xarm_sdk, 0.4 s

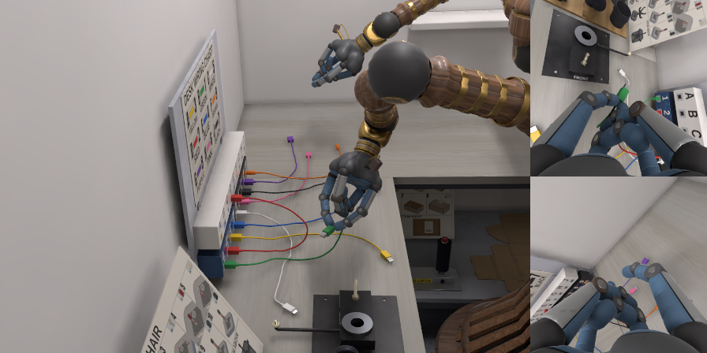R 702 -467 245, 78 5 -63, -63 -4 -78, 0, tips 0 27 137, 22 0 179, 0 -26 94, -23 1 179. L 594 240 154, 36 64 -68, 34 58 74, 0, tips 0 -27 137, 11 -1 176, 0 26 94, -10 -2 176. Base. Camera 508 1443 962, 17 -85 -49, -98 -17 -6
right.set_servo_cartesian([701.5, -466.7, 244.6, -128.8, 0.1, -86.6])
right.set_gripper_position(0)
right.move_thumb(0.0, 26.6, 136.5)
right.move_index(22.1, 0.3, 178.9)
right.move_middle(0.0, -26.0, 93.5)
right.move_ring(-22.6, 0.5, 178.9)
left.set_servo_cartesian([594.3, 239.9, 154.1, 132.6, -0.6, 150.0])
left.set_gripper_position(0)
left.move_thumb(0.0, -26.6, 136.6)
left.move_index(11.1, -1.4, 176.4)
left.move_middle(0.0, 25.6, 93.9)
left.move_ring(-9.8, -1.8, 176.0)
base.move(0.0, 0.0, 0.0)

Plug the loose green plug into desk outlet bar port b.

right.set_servo_cartesian([701.6, -466.4, 244.7, -128.8, 0.1, -86.6])
right.move_thumb(0.0, 34.6, 120.7)
right.move_index(21.7, -0.2, 178.2)
right.move_middle(0.0, -25.0, 110.1)
right.move_ring(-23.3, 1.3, 179.2)
left.set_servo_cartesian([632.9, 237.0, 163.9, 132.6, -0.2, 136.5])
left.move_thumb(0.0, -33.9, 121.7)
left.move_index(-8.9, -1.2, 162.4)
left.move_middle(0.0, 24.5, 108.6)
left.move_ring(10.2, -1.7, 162.0)
base.move(0.2, 0.0, 0.0)
